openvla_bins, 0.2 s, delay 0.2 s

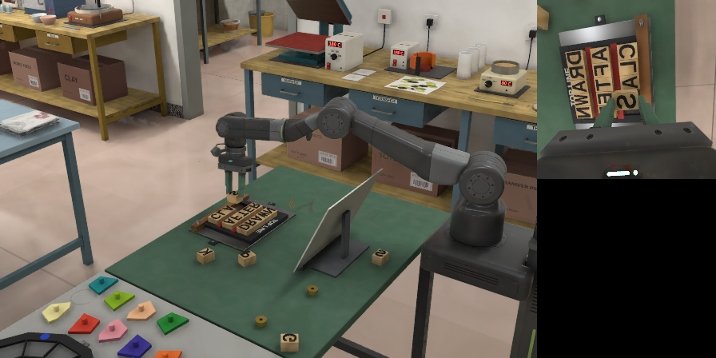R -110 42 2082, -2 98 22, -80 -15 59, 41. Base. Camera 1024, -2 -90 -43

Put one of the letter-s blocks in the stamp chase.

128 129 129 128 128 128 69 128 128 128
